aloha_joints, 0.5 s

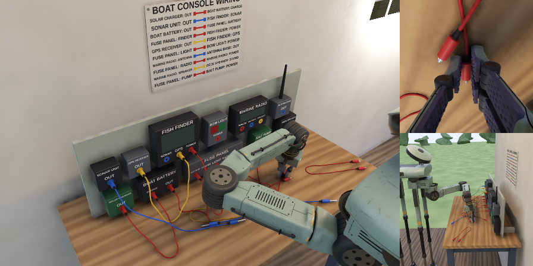R joints -36 95 85 125 -86 -79 -23, 627 -229 22, 19 -22 -96, 91 41 9, 11. Torso joints 610. Base. Camera 52 596 853, 67 -48 -56, -58 -82 1
[-0.633, 1.654, 1.477, 2.175, -1.499, -1.375, -0.401, 0.09, 0.610, 0.000, 0.000, 0.000]

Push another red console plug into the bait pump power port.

[-0.570, 1.687, 1.435, 2.092, -1.545, -1.421, -0.480, 0.00, 0.610, 0.000, 0.000, 0.000]
